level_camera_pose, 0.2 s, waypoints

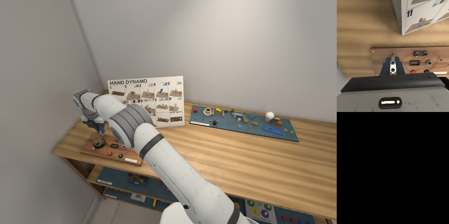R -364 651 508, 0 100 0, 99 0 -16, 14. Base. Camera 730, 0 71 71, 100 0 0
R409663377500600500599500484014 B500500500

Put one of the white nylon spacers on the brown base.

R409664377500600500599500484011
